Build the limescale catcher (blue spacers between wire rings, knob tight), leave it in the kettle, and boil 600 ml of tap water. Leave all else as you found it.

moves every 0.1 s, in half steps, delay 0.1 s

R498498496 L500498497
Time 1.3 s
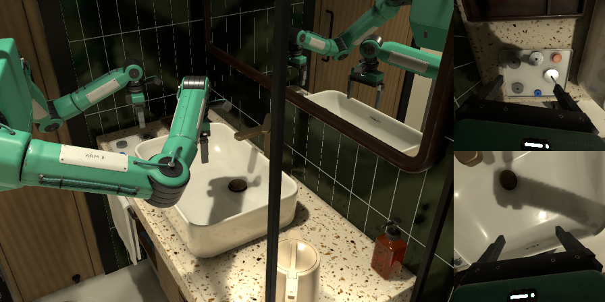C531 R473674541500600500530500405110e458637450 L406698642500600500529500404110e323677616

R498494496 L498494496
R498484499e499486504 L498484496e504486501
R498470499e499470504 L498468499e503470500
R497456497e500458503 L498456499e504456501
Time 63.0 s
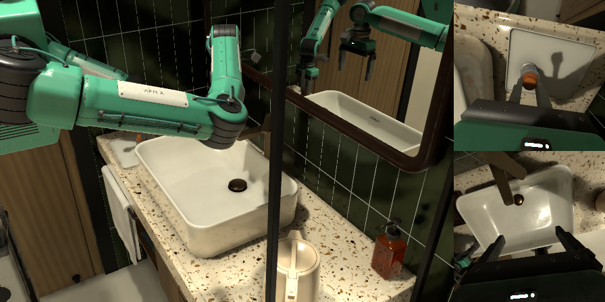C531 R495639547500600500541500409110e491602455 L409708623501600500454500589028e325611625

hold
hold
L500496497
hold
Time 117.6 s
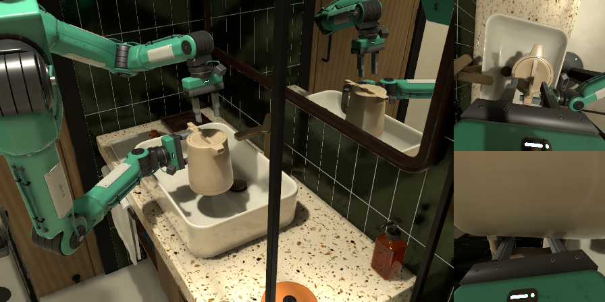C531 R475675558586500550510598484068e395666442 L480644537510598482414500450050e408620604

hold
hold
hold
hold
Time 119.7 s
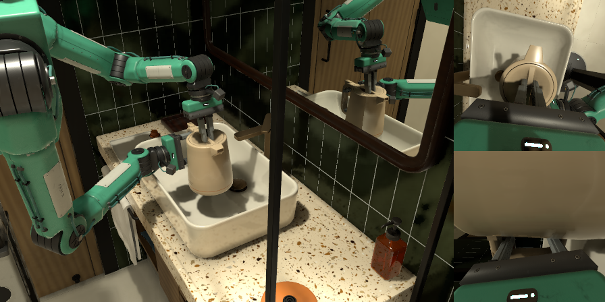C531 R475675558587500550510598483068e394666443 L479660532510598481412500452012e404626600

L500488497494502498500
L498478499488502493500
L497470500480502489500
L496464499476502486500
L495462503471502485500
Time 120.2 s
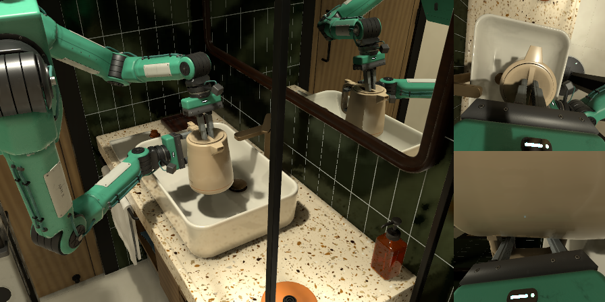C531 R475675558587500550510598482068e394665443 L479656533516594471413500451012e398628604

L492460507470504483500
L491462511470502483500
L490464512471502485500
L490466515471502485500
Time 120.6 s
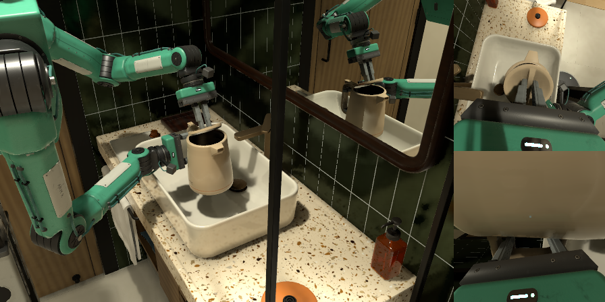C531 R475675558586500550510598483068e394665443 L478649535527583451412500452012e386631609

L489468517474502484500
L488472518474500484500
L486474520474500484500
L484476523471502485500
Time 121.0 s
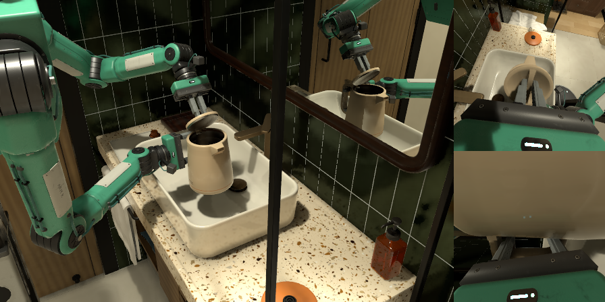C531 R475674558586500551510598483068e394665443 L476644539535568435412500452012e374633611

L483478527471502485500
L482482529471500485500
L481486531471500485500
L481490531473500486500
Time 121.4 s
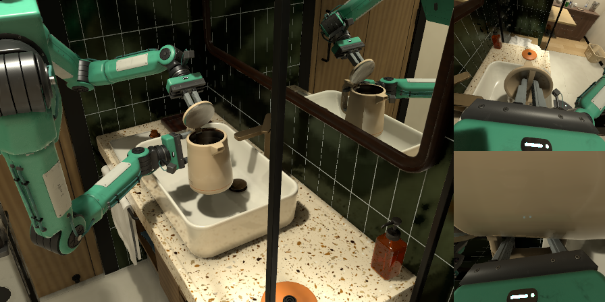C531 R475675558586501551509598482068e394665443 L473641545542547422412500453012e361637611

L483494530474500487500
L487498523482500491500
L490498515488498493500
L494498508
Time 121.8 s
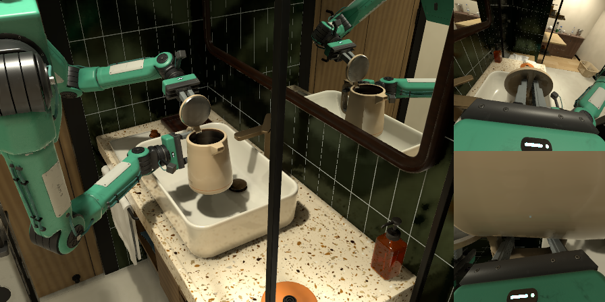C531 R475675559586502551509598481067e394665443 L470641550545530416412500453012e354640608

L497496503498500499500
L497498500
hold
L497498500500500500500
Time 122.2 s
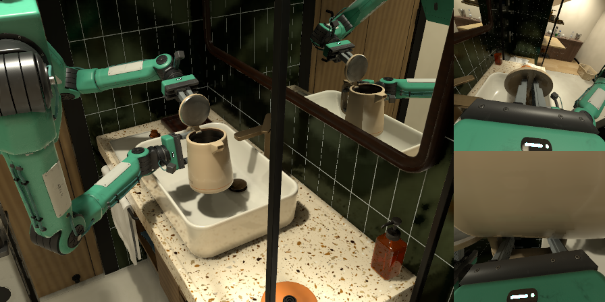C531 R475675558586501551510598481068e394665443 L469641551546528416412500452012e353641607

hold
L496498502498500499500
L495498503494500498500
L495500503
hold
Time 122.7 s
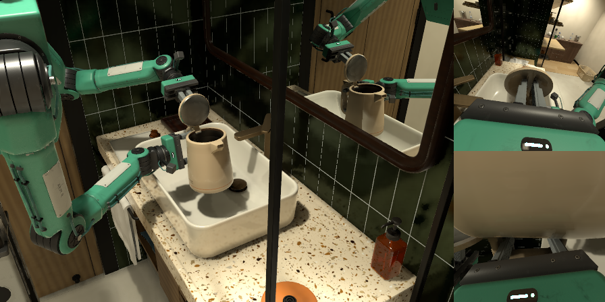C531 R475675558586501551510598481069e394665443 L469641552547525415412500452012e352641607

L497498500498502499500
hold
hold
hold
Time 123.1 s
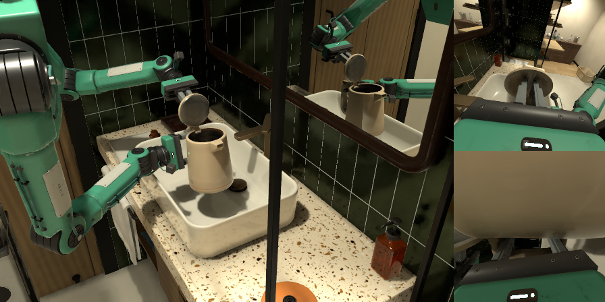C531 R475675558586501550511598481069e394665443 L469641552546525415412500452012e352642606

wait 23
L498498496500500500500
hold
hold
R499494494503500500500
L498498499500500500514
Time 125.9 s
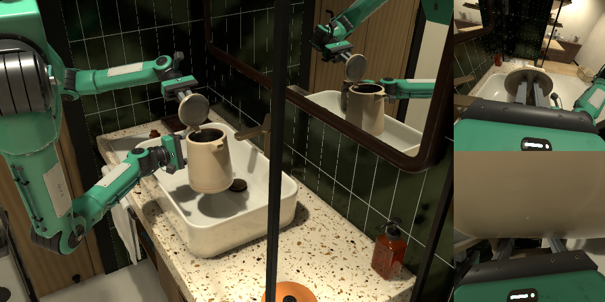C531 R475675558586501551510598481069e394666443 L469641552546525415412500452012e352642606

hold
hold
L497500495
L496498499
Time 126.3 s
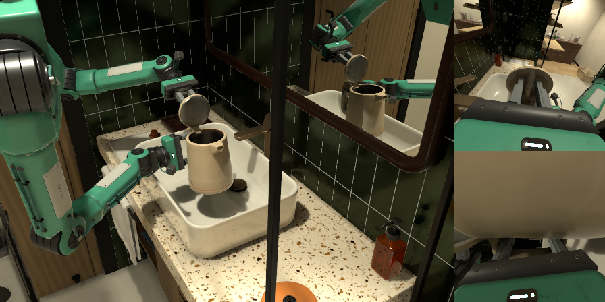C531 R475675558586500551510598483069e394666442 L469641552547525415412500452026e352642607

L482494522
L468492549501494506503
L459508570504480521500
L456528580506466533500
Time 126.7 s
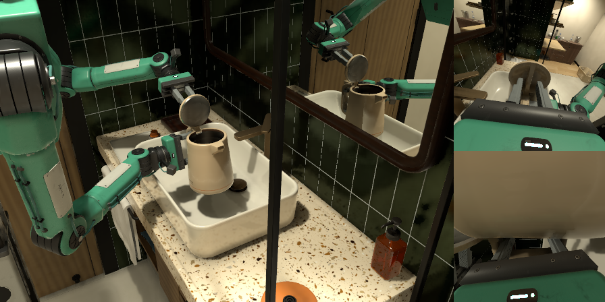C531 R475675558586500551510598484069e394666442 L464641561550529418416495447029e344637611

L456542580510458542500
L456548577510454544504
L457548576509452546500
L456548577509452546500
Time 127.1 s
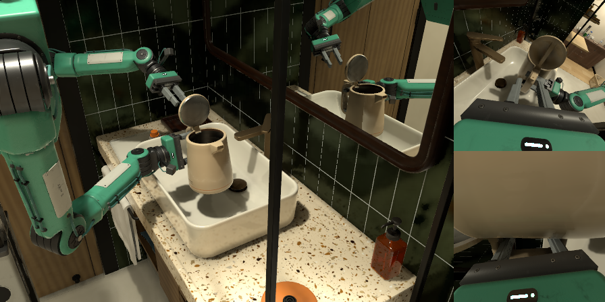C531 R475675558586500551510598484069e394666442 L455651578561551439442476422033e329623619

L453548578509454546500
L452548579509454546504
L449548579511452547500
L449546577511452547500
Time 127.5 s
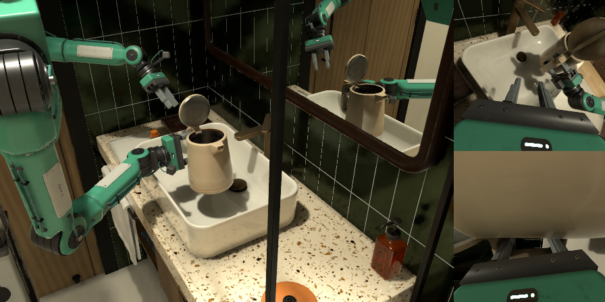C531 R475675558586500551510598484069e395666442 L445661595556574463480468407037e323609626

L447546578511452547500
L447548578509452546504
L446554577509452546500
L444560576509454546500
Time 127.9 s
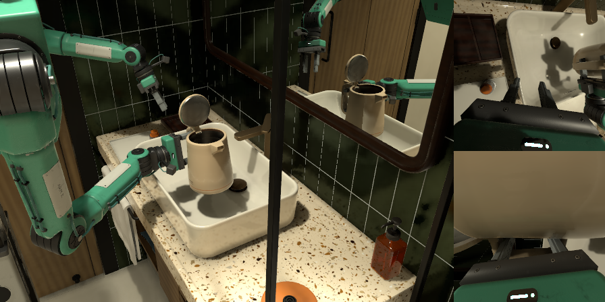C531 R475675558586500551510598484069e395666442 L435672612537592484522475406041e323606627

L445568571509456543500
L449574564509460540500
L455578553508466535500
L464576545507472529500
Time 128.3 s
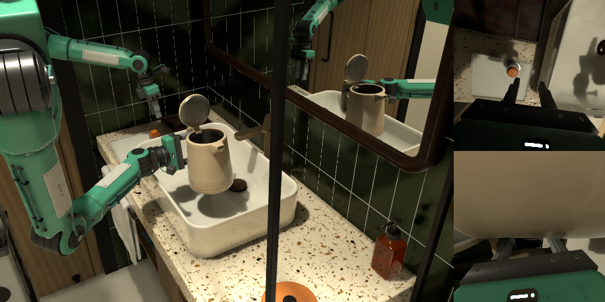C531 R475675558586500551510598483069e394666442 L424688626511599497553491416041e328611626

L472560531505480522500
L481540518504486514500
L491518508
L494506501502498501500
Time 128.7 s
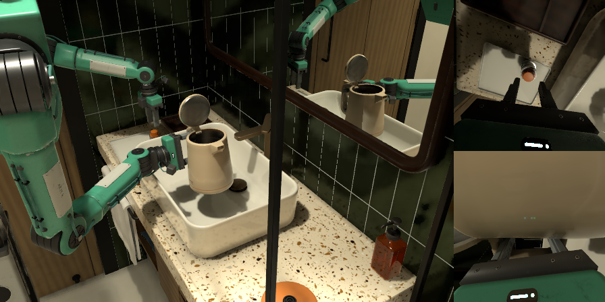C531 R475675558586500551510598484069e394666442 L420698631500600500563500422041e331617624

hold
hold
L500496497
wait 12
L498518496
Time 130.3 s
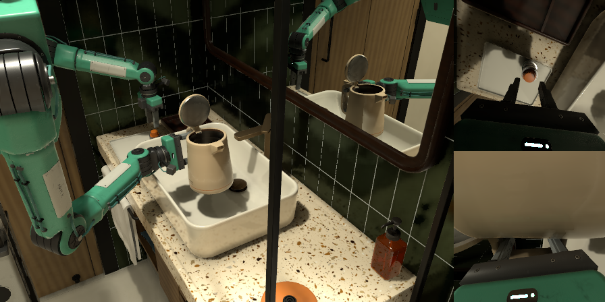C531 R475675558586500551510598484069e394666442 L420698631500600500563500422041e331617624

L498538496
L497544497
L498532499
L498518499
